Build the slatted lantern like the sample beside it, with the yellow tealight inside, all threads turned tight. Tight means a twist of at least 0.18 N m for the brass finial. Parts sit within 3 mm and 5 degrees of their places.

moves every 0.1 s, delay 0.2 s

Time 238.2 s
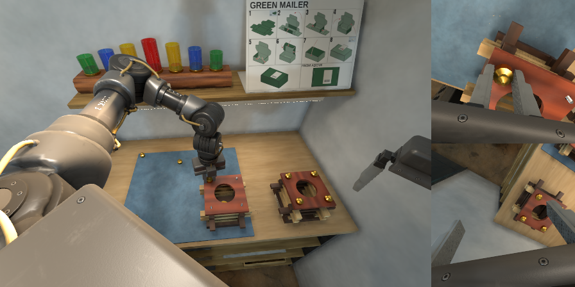C546 R581574285500600500427500568110e610476233 L495648347500600500598500518025e444551364 E532546

L500500500500558500500
L500500500500558500500e503495500
L500500500500558500500
L500500500500557500500
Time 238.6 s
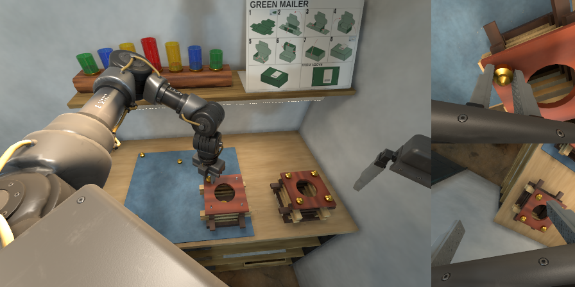C546 R581573285500600500427500568110e610476233 L495647347500600500580500439025e445549364 E532546

L500500500500549500500e502496500
L500500500500535500500
L500500500500523500500
L500500500500519500500
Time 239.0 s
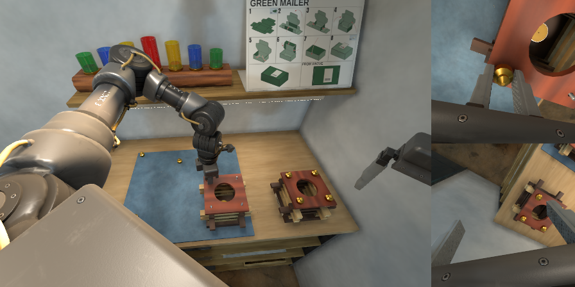C546 R581572285500600500427500568110e609476232 L495647347500600500517500401025e446546364 E532546

L500500500500519500500
L500500500500519500500e502497500
L500500500500527500500
L500500500500542500500
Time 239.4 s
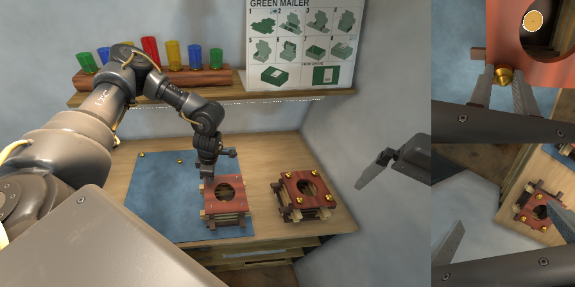C546 R581572285500600500427500568110e609476232 L495647347500600500488500401025e446546364 E532546

L500500500500553500500e501496500
L500500500500557500500
L500500500500558500500e502493500
L500500500500558500500
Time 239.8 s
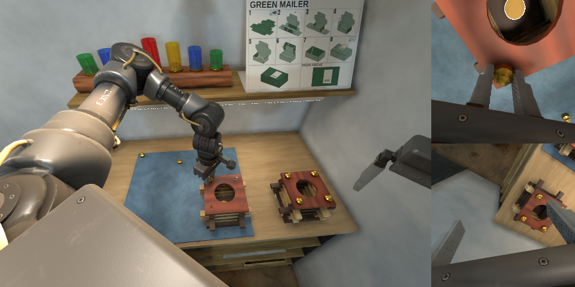C546 R581573285500600500427500568110e610476233 L495648347500600500432500427025e447545364 E532546

L500500500500545500500
L500500500500523500500
hold
hold
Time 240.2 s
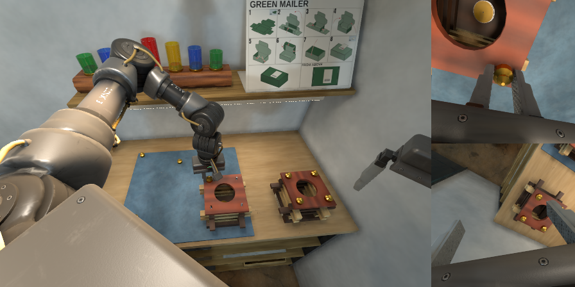C546 R581573285500600500427500568110e610476233 L495647347500600500401500488025e448543364 E532546

hold
L500500500500477500510
L500500500500454500508e500501500
L500500500500443500500
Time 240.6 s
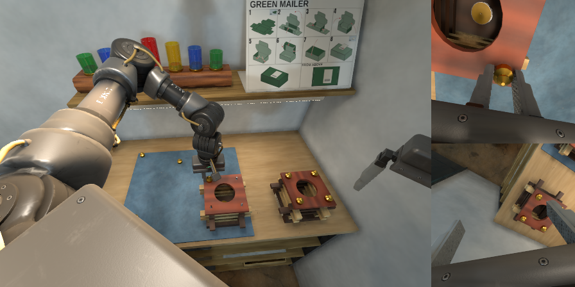C546 R581573285500600500427500568110e610476233 L495647347500600500401500488025e448543364 E532546

L500500500500442500500
L499500499500442500500
L500500500500443500500
L500500500500443500500e499503500
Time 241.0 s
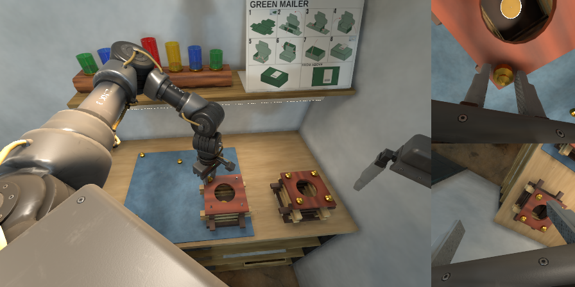C546 R581573285500600500427500568110e610476233 L495648347500600500441500420033e447545364 E532546

L500500500500443500500
L500499500500443500500
L500500500500442500500
Re500500499 L500500500500443500500e498503500
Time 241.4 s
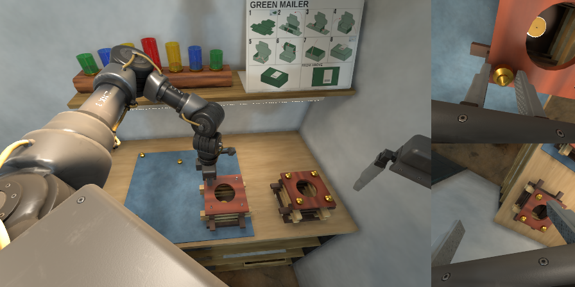C546 R581573285500600500427500568110e610476233 L495648347500600500520500402033e446547364 E532546

L499500500500443500500
L500499500500443500500
L500500499500444500500
L500500500500443500500e499502501
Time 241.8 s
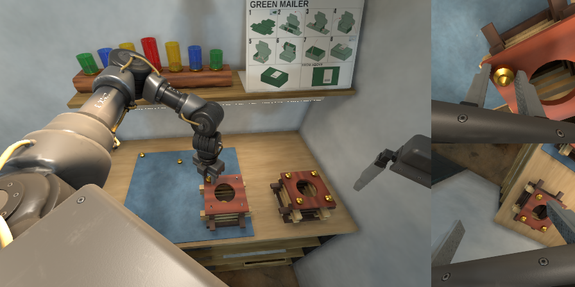C546 R581573285500600500427500568110e610476233 L495647347500600500586500449033e445549364 E532546

L500500500500443500500
L500499500500443500500
L500500499500443501500
L500500500500443500500e500502500
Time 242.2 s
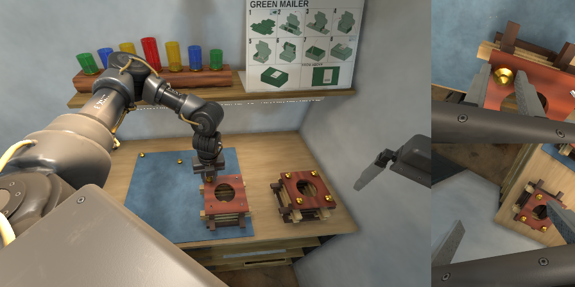C546 R581573285500600500427500568110e610476233 L495647347500600500596500528033e444550364 E532546

L500500500500443500500
L500500500500443500500
L500500500500443500500
L500499500500443500500e498503500
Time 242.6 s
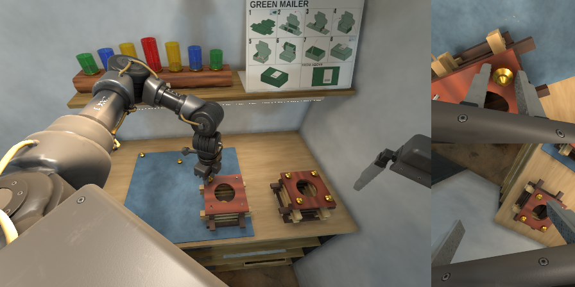C546 R581573285500600500427500568110e610476233 L495647347500600500544500590033e443552364 E532546

L500499500500442500500
L500500499500443500500
L500500499500450500483e499502500
L500500500499489500500
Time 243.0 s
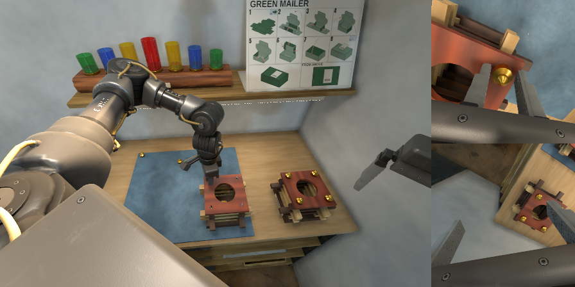C546 R581573285500600500427500568110e610476233 L495647347500600500463500593033e443553364 E532546

L501500500500531500500
L500500500500553500500
L500501500500558500500e503496500
L500501500500557500500
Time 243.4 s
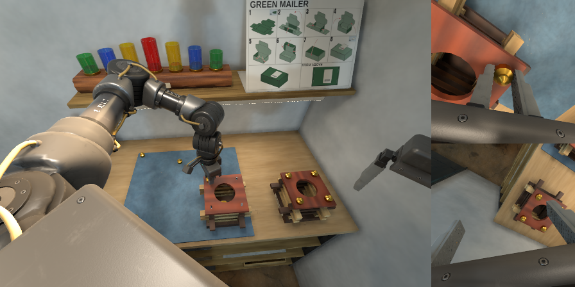C546 R581573285500600500427500568110e610476233 L495647347500600500464500593024e442554364 E532546

L500501500500558500500
L500501500500558500500e504496500
L500501500500558500500
L500501500500558500500
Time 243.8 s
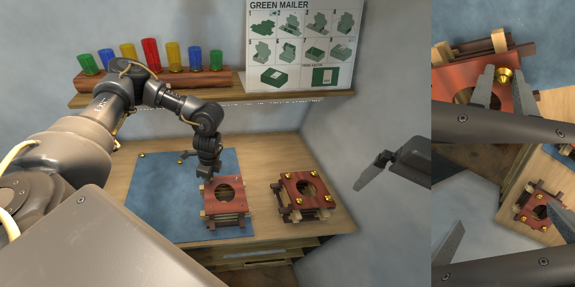C546 R581574285500600500427500568110e610476233 L495648347500600500545500589024e443553364 E532546

L500501500500557500500e503494501
L500500500500557500500
L500501500500557500500
L500501500500558500500
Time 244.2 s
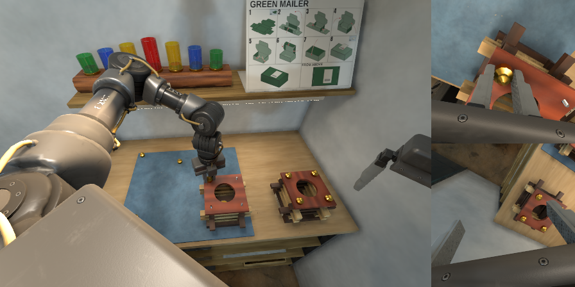C546 R581573285500600500427500568110e610476233 L495647347500600500596500526023e444550364 E532546

L500501500500558500500
Re500499500 L500501500500558500500e503494500
L500501500500557500500
L500501500500558500500
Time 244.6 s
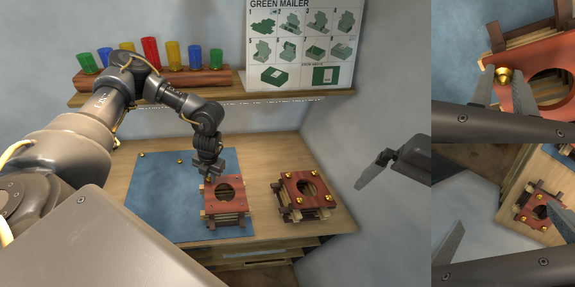C546 R581573285500600500427500568110e610476233 L495647347500600500584500446023e445549364 E532546

L500501500500558500500
L500501500500558500500e504494500
L500501500500558500500
L500501500500557500500
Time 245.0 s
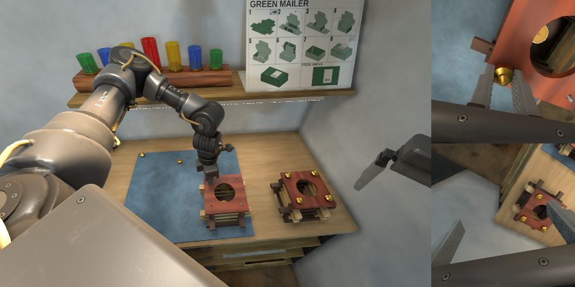C546 R581573285500600500427500568110e609476233 L495647347500600500516500401023e446547364 E532546

L500501500500557500500
L500501500500558500500e503495500
L500501500500558500500
L500501500500558500500
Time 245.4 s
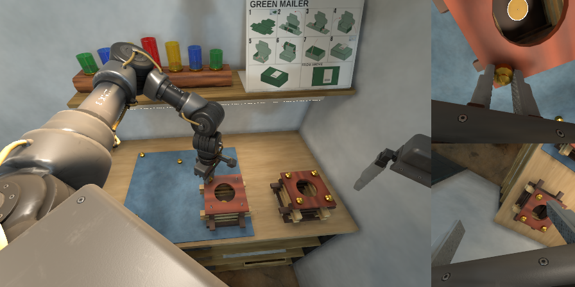C546 R581573285500600500427500568110e609476233 L495647347500600500446500416023e447545364 E532546

L500501500500554500500
L500501500500535500500
hold
hold
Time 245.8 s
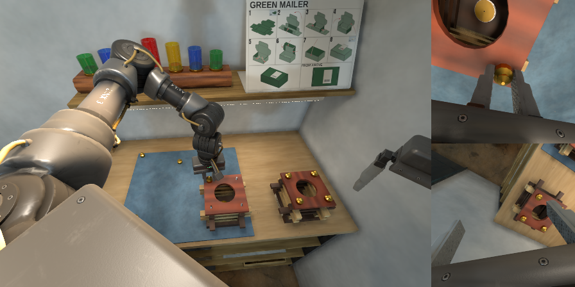C546 R581573285500600500427500568110e609476233 L495648347500600500401500488023e448544364 E532546

hold
L500501500500478500510e501499500
L500501500500457500500
L500501500500447500500
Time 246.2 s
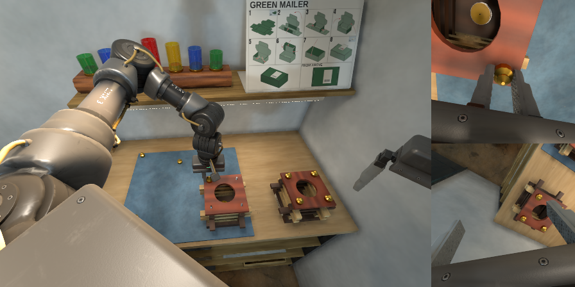C546 R581573285500600500427500568110e609476233 L495648347500600500400500490023e448544364 E532546

L500500500500446500500
L500500500500446500500
L500500500500446500500e498504500
L499500499500446500500
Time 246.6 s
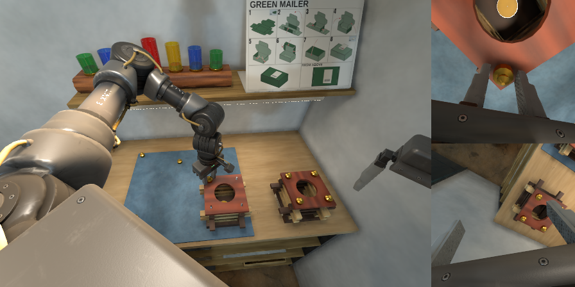C546 R581573285500600500427500568110e609476233 L495648347500600500434500425033e447545364 E532546

L500499499500447500500
L500500500500446500500e498502500
L500500501500446500500
L500500500500446500500
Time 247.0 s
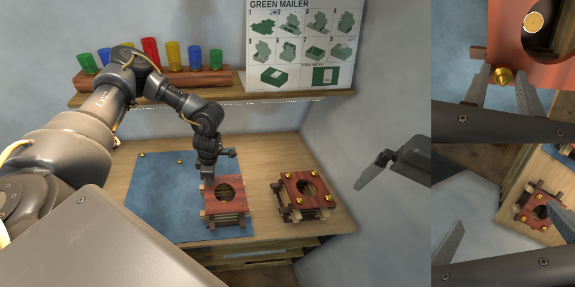C546 R581573285500600500427500568110e609476233 L495648346500600500505500400033e446547364 E532546

L500500499500447500500
Re500501500 L500500499500447500500e499503500
L500500500500447500500
L500500500500447500500
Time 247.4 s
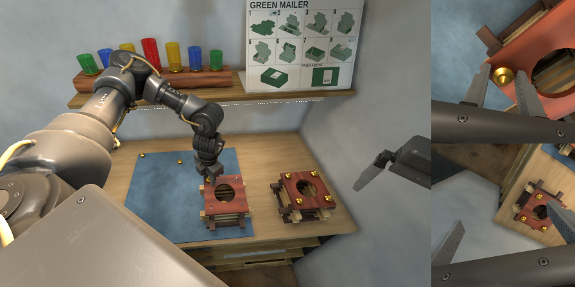C546 R581574285500600500427500568110e610476233 L495648346500600500574500433033e445549364 E532546

L500499500500446501500
L500500500500446501500e501502501
L500500500500447500500
L500500500500447500500
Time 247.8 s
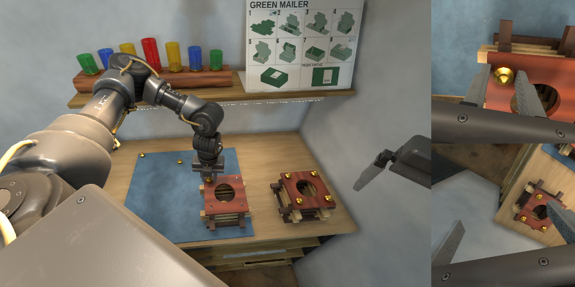C546 R581573285500600500427500568110e610476233 L495648346500600500600500504033e444551364 E532546

L500499500500447500500
L500500500500447500500e499502500
L500500500500447500500
L500500500500446500500
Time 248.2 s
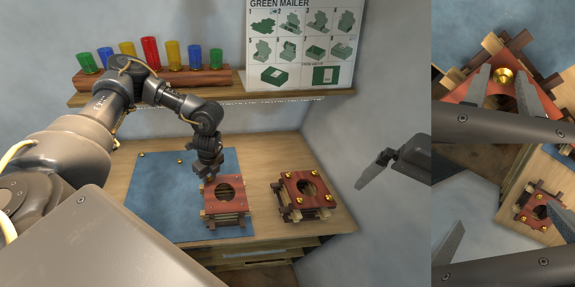C546 R581572285500600500427500568110e609476232 L495647347500600500569500573033e443551364 E532546

L500500500500446501500
L500500499500446500500e500502500
L500500499500447500500
L500500500500447500500
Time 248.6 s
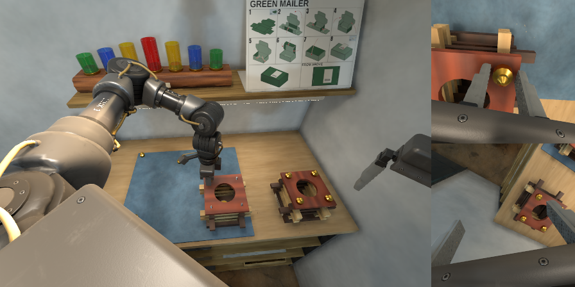C546 R581573285500600500427500568110e609476233 L495647347500600500498500600033e443553364 E532546

L500500500500454500482
L500500500500492500500
L500500500500532500500e501497500
L500500500500553500500
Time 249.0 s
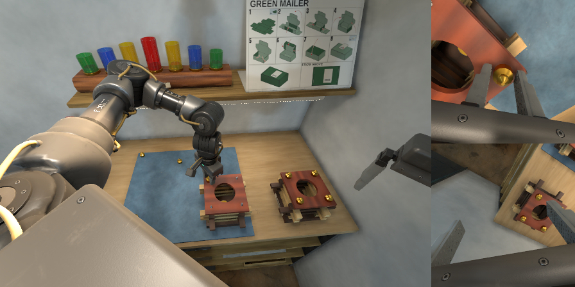C546 R581573285500600500427500568110e609476233 L495647347500600500436500577025e442555364 E532546

L500500500500558500500
L500500500500558500500e504495500
L500500500500558500500
L500500500500557500500
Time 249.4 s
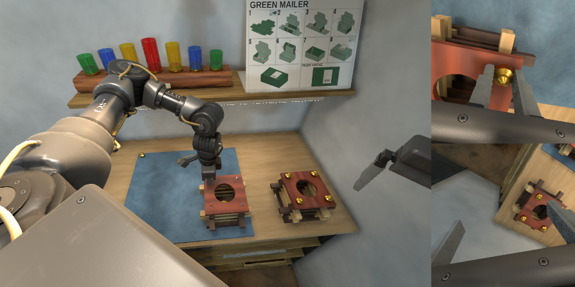C546 R581573285500600500427500568110e610476233 L495648347500600500495500600025e443554364 E532546

L500500500500557500500e502495500
L500500500500558500500
L500500499500558500500
L500500499500557500500e503495501
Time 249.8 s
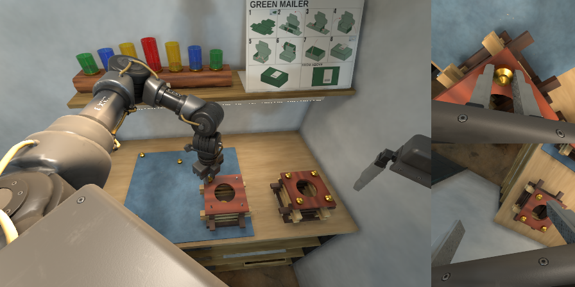C546 R581573285500600500427500568110e610476233 L495648347500600500578500563025e443552364 E532546

L500500499500558500500
L500500499500557500500
L500500499500558500500
L500500499500558500500e504495500
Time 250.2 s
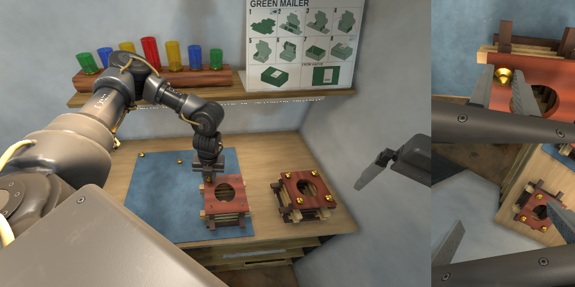C546 R581573285500600500427500568110e609476232 L495647347500600500599500485025e444549364 E532546

L500500499500558500500
L500500500500557500500
L499500500500558500500e502495500
L499500500500558500500
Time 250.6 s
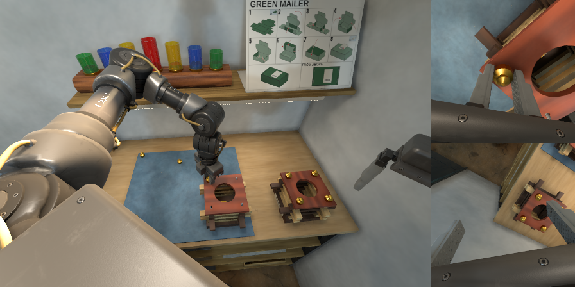C546 R581573285500600500427500568110e609476233 L495648347500600500555500417025e445548364 E532546

L499501500500558500500
L499501500500558500500e503495500
L499501500500558500500
L499501500500557500500
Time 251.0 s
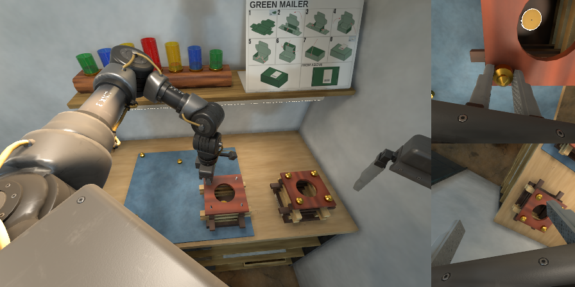C546 R581573285500600500427500568110e609476233 L495648347500600500475500403025e446547364 E532546

L499501500500558500500
L500501500500558500500e503494500
L500501500500553500500
L500501500500535500500
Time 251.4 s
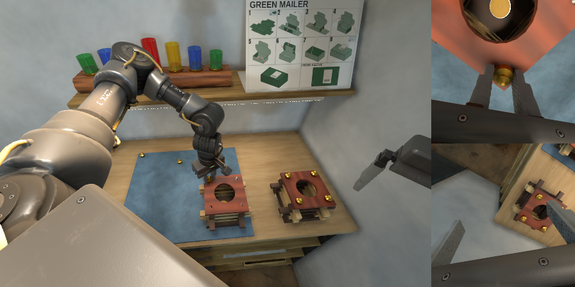C546 R581573285500600500427500568110e609476233 L495648347500600500416500445025e447545364 E532546

hold
hold
hold
L500500500500477500510
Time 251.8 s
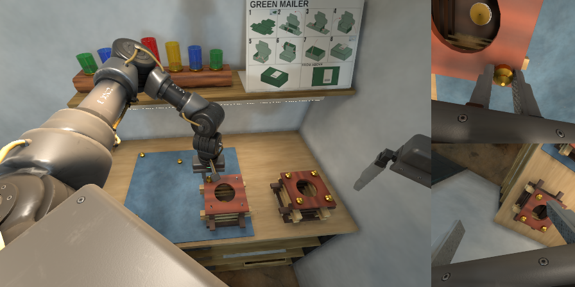C546 R581573285500600500427500568110e609476233 L495648347500600500400500493025e448543364 E532546

L500500500500453500508
L500500500500443500500e498504500
L500500500500443500500
L500500500500443500500
